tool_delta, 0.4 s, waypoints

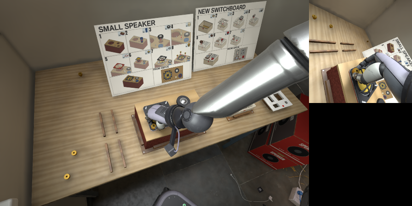R 42 486 208, -1 100 -1, -77 0 64, 5, tips 12 26 104, 14 51 105, 6 38 52, -8 36 47. Base. Camera 630, 8 85 52, 100 -9 0

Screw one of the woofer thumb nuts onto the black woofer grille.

R501498501499499617495t505517494i502487495m500500500r500500500 B500500500
